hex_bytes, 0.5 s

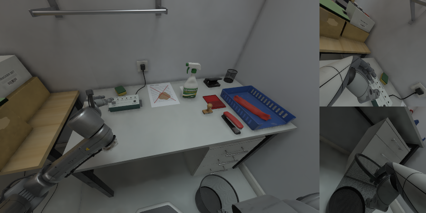R 384 1047 58, 11 90 43, 21 -44 87, 46, tips 14 20 134, 25 81 135, 7 82 135, -11 83 131. L -265 370 450, 34 37 86, 94 -21 -28, 34, tips 14 -25 134, 25 -75 135, 6 -76 135, -11 -77 131. Base. Head -11 43. Camera 1297, 0 68 73, 100 0 0

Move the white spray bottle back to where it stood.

7FE8CE6468008008008F18008008008008008008008008008008008008018037FC800800800AB3800800800800800800800800800800800800800800800800800
